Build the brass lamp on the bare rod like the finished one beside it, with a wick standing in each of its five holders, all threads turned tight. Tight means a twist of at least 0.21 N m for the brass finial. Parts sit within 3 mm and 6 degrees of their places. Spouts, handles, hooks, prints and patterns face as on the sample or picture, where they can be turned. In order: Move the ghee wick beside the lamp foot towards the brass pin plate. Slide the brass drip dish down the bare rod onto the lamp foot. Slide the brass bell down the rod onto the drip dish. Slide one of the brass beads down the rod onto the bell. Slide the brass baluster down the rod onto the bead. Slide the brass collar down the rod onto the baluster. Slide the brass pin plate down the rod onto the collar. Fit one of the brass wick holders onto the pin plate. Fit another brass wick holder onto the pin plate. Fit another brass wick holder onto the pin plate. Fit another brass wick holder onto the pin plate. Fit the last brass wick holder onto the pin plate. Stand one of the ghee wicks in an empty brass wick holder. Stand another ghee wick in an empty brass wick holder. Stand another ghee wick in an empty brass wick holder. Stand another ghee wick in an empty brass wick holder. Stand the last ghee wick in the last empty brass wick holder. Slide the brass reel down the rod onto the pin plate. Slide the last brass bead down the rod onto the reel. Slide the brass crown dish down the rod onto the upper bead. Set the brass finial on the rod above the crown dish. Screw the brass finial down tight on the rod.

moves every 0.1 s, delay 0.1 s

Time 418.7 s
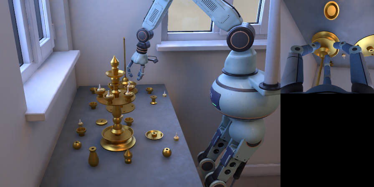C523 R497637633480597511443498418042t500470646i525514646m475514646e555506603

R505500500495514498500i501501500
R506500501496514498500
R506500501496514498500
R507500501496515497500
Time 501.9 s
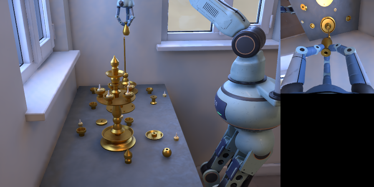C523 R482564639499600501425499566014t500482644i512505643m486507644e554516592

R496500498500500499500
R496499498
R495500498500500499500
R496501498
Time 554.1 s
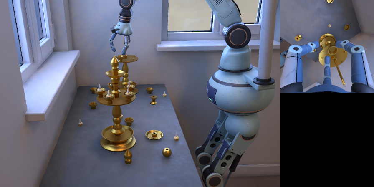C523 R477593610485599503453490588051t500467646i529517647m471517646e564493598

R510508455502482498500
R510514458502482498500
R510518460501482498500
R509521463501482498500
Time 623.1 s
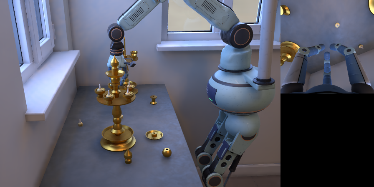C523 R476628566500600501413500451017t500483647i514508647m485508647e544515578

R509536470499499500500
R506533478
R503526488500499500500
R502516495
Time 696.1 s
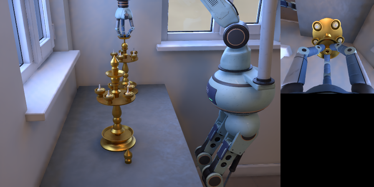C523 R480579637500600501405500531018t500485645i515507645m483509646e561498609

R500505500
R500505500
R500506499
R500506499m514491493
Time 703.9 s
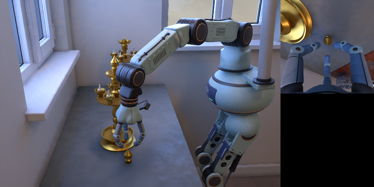C523 R491641467495600499525500403043t500471646i525515646m474515646e552554528

R500524500
R499523500500500501500
R500522500
R500516500
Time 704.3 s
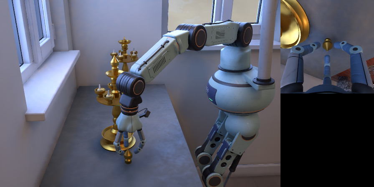C523 R491650467495600499525500403043t500471646i525515646m474515646e552560527

R500509500
hold
hold
Rt500505500i497498500m504498500
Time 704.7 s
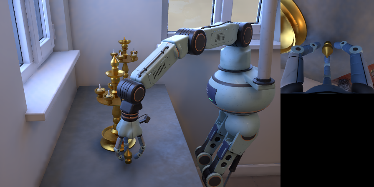C523 R491654467494600499525500403043t500471646i525515646m474515646e552564527

hold
Rt500505500m504498500
Rt500505500i497498500m504498500
Rt500505500i497498500m504498500
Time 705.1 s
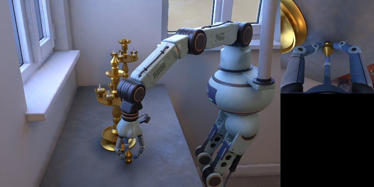C523 R491654467494600499525500403034t500476646i522513646m478513646e552563527

Rt500505500i497498500m504497500
Rt500499500i497498501m499500500
Rt500499500i497498501m499500500
Rt500506498i496498498m506496497
Rt500510496i491495495m512493495
Rm511494496
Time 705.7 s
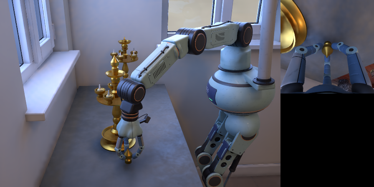C523 R491654467494600499525500403027t500479647i519511647m480512646e552563527

Rt500509496i490494495m511493495
hold
hold
R500499500i490495496
R501497500
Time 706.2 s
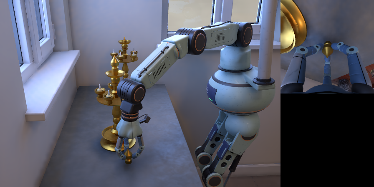C523 R491654467494600499525500403026t500480646i519511646m481512646e552563527

R505489501
R511480503500499500500
R521472509i490495495m512492495
R529468517500499500500t500510496i488494494m513492494
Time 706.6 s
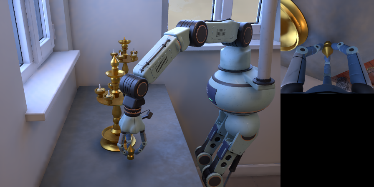C523 R495649468494600499526500403026t500480646i519511646m481512646e553556527

R532467525500498499500t500512495i487493493m515491493
R533468531500497499500i486493493m515490492
R529471536
R525472540501498499500
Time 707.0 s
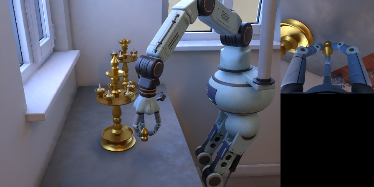C523 R508635480494600498528500404026t500481646i518511646m481512646e559528534

R518474544501497499500
R512476546
R507477548501498499500
R503477549501497500500
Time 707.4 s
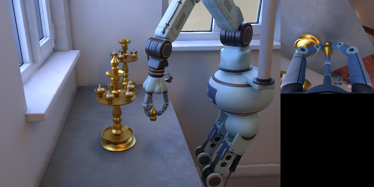C523 R516623502494600498532500405026t500481646i518511646m481512646e566505550

R498477550501497500500
R495477550501497499500
R493478549501497499500
R491478550501497500500
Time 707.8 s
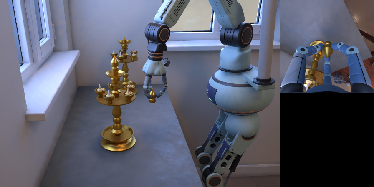C523 R515614521494600498536500407026t500481646i518511646m481512646e570496561

R490479549501498500500
R488479548500498500500
R486479548500497500500m516491492
R486479549501497500500
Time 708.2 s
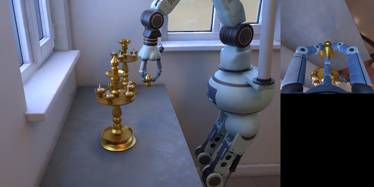C523 R510605542494600497540499408026t500481646i518511646m481512646e574489573

R486480548501497500500
R485480548501497500500
R485480547501498500500
R484479548501498500500
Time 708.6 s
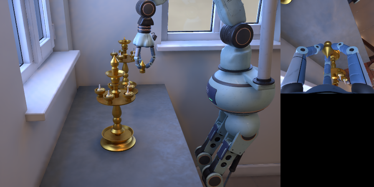C523 R503595566494600497544500410026t500481646i518511646m481512646e578486585

R484480547501497499500
R483481546
R482480547501498500500
R483480547501497500500
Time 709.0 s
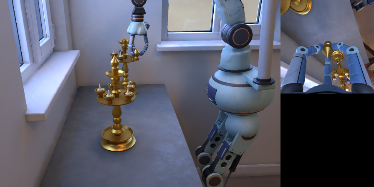C523 R497588584495600497547500412026t500481646i518511646m481512646e577486590

R483480548
R483481548501498500500
R483481547501498500500
R482481548500498500500
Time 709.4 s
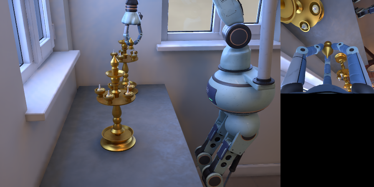C523 R488578607495600497551500414026t500481646i518511646m481512646e573488598

R482481548500498500500
R483483546i487494494
R487487537501499501500
R491491528
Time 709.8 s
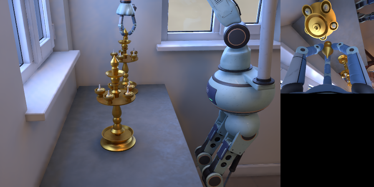C523 R482572625496600497552499415026t500481646i518511646m481512646e567492604

R495495516
R498498506
hold
hold
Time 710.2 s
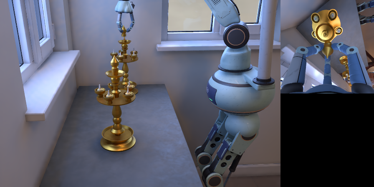C523 R480570631495600497553500415026t500481646i518511646m481512646e565494607

hold
R500499502
R500499504
R501500505
R501500505499500500500t501512495m517490491
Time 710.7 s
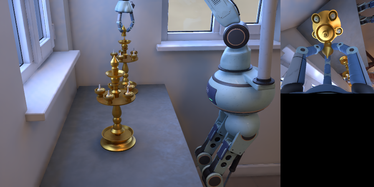C523 R480570632495600497553501415026t500481646i518511646m481512646e565494607

R500500505
R500499505
R500499505
R501499505500500501500
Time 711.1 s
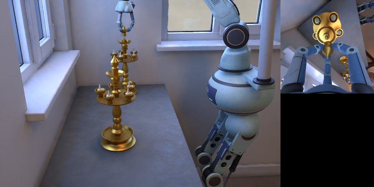C523 R480570634495600496553500415026t500481646i519511646m482512646e564495608

R501500506
R500499506
R500500505499500500500
R500500505
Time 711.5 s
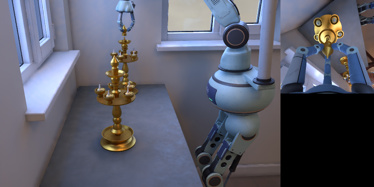C523 R480570637494600496553500415026t500481646i519511646m482512646e564495610

R500501504
R500503502500500501500
R501504501
R501504501
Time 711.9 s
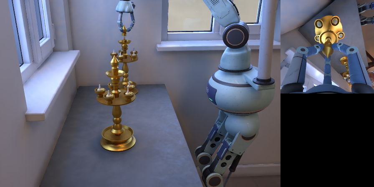C523 R480571638493600496553500415026t500481646i519511646m482512646e564495610

R500504500
R500505500
R500505500
R500505500t501511495i486495494m516489491
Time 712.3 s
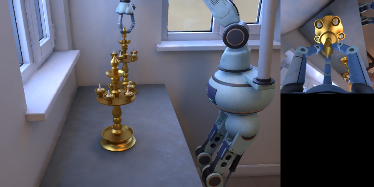C523 R480573639493600496553500415026t500481646i519511646m482512646e564496610

R500503500
hold
hold
R500500500t501509496i490496496m513492493
Rt500503499i497499499m505497498
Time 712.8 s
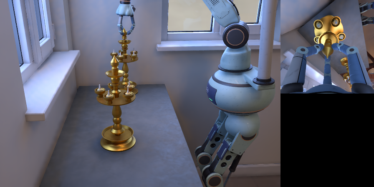C523 R480575639493600496553500415026t500481646i518511646m481512646e564496611

Rt500499500i501500500m499500500
Rt500497500i503501500m497501500
Rt500496500i503502500m497502500
hold
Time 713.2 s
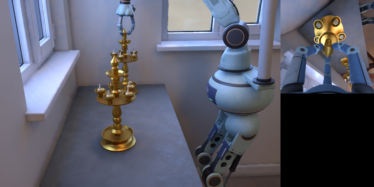C523 R480575638493600496553500415031t500479646i521513646m479513647e564496611

Rt500496500i501500500m499500500
hold
R500500500500499499500
R501500498503493496500t500499500
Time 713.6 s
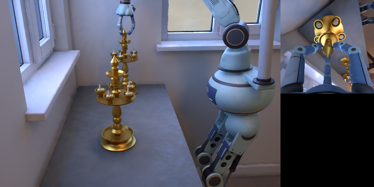C523 R480575639493600496553500415036t500474646i522513647m477514647e564496611

R500501497505488493500
R500501497504488495500
R500500499501490498500t500505500i496497500m504497500
R501500500500487500500
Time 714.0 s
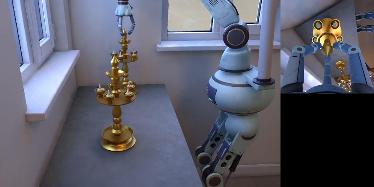C523 R480575638500600500564500423037t500474646i523513647m477514647e561498610

R500500500500485500500t500505500i496498500m504497500
R500500500500490500500t500499500i496498500m505497500
Ri495498500m501500500
Rt500504499i497498499m504498498
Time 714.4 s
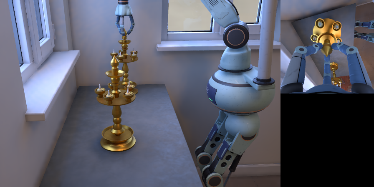C523 R481575638500600500577500436029t500477647i519511647m480511647e561498610

Rt500509497i492495495m510495495
Rt500510496i490495494m512494494
Rt500509497m511494495
R500500499500504500500i491495496
R500500499500511500500
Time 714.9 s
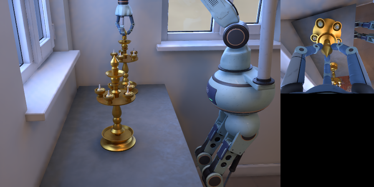C523 R481575638500600500577500436026t500478646i517510646m481511647e561498610

R500500500500525500500
R500500500500541500500
R500500500500551500500
R500500500500554500500t500509496i489495495
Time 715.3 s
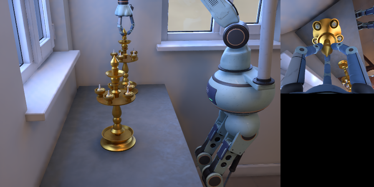C523 R480575638500600500548500412026t500478647i518510646m482511647e561498610

R500500500500554501500t500510496i487495494m512492494
R500500500501554501500t500511495i486494493m513491493
R500500500501555500500m514491493
R500500500500555500500
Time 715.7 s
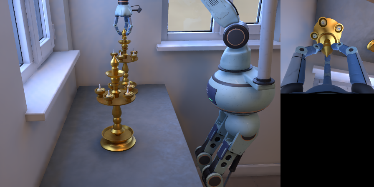C523 R480575638500600500460500408026t500479646i517510646m482511647e561498610

R500500500500555501500
R501500500500554501500
R501499500500554500500
R500499500500554500500
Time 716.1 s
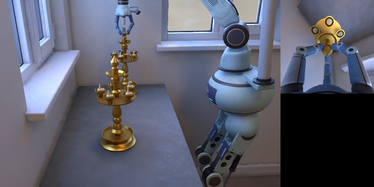C523 R480575638500600500409500458026t500479646i517511646m482512647e561498610

R501500500500555500500
R501500500500555501500
R501500500500555501500
R501499500500554500500
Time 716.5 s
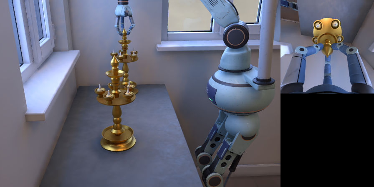C523 R480575638500600500412500548026t500479646i518511646m482512647e561498610

R501500500500554500500i486494494m514490493
R501500500501553500500
R501499500501554500500
R501500500500555500500
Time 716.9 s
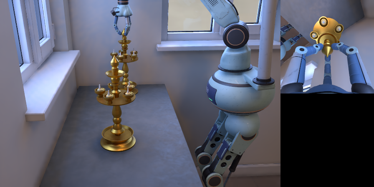C523 R480575638500600500475500597026t500479646i518511646m482512647e561498610

R501500500500555501500
R501500500500554501500
R501500500500555500500i484495493
R501500500500554500500
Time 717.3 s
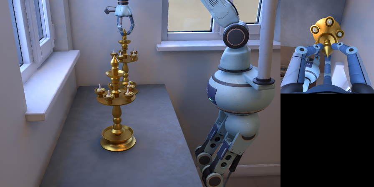C523 R480575638500600500545500589026t500479646i518511646m482512647e561498610

R501500500501555500500
R501500499501555500500
R501500499500547500500t500505498i492498497m507495497
R501500499500532500500t500501500i500500501m500501500
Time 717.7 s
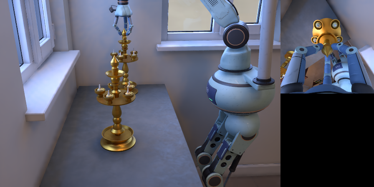C523 R480575638500600500598500519026t500479646i518511646m482512647e561498610

R501500499500513500500t500498500i502501500m498501500
R501500499500495500500t500497500i503503500m496502500
R500500500500477500500i502502499
R500500500500461500500m498501500
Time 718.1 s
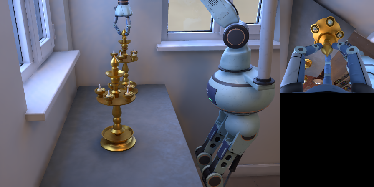C523 R481575638500600500600500509033t500475647i521512647m479513647e561498610

R500500500500452500500i501501500m499501500
R500500500500450499500t500499500i501501500m499500500
R500500500499449499500i501500500
R500500500499449500500
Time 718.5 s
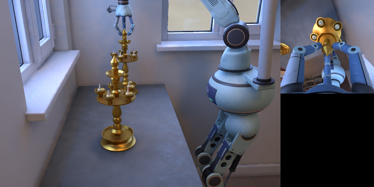C523 R481575638500600501576499565035t500475647i522513646m478514647e561498610

R500500501500449500500
R500500500500449500500
R500500500500449499500
R500500500500448499500
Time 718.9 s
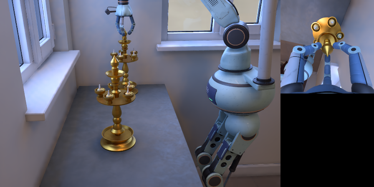C523 R481575638500600500500500600036t500474647i522513646m478514647e561498610

R500500500499449499500
R500500500499448499500
R500500500500448500500
R500500500500449500500
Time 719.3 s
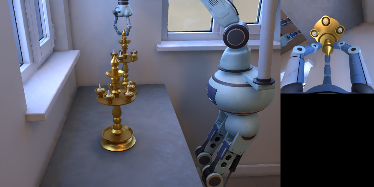C523 R481575638501600500437500578036t500474647i522513646m478514647e561498610

R500500500500449499500
R500500500499449499500
R500500500499448499500
R500500500500449500500
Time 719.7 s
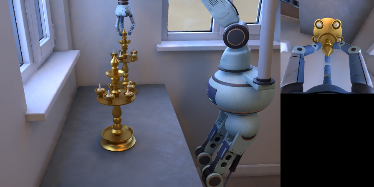C523 R481575638501600500400501503036t500474647i522513646m478514647e561498610

R500500500500449500500
R500500500500449500500
R500500500500448499500
R500500500500449499500
